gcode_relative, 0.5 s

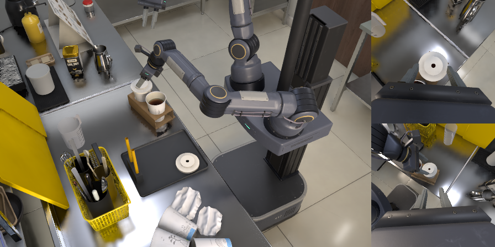R 418 -419 1136, 40 36 -84, 68 -74 0, 30. L 513 -284 972, 35 -38 -86, -73 -68 0, 72. Base. Camera 832 863 2009, -27 -60 -75, -90 43 -2

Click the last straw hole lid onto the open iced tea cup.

T2 G91 G1 X-16.5 Y122.5 Z1.4 A0.6 B0.6 C10.2 S72.4
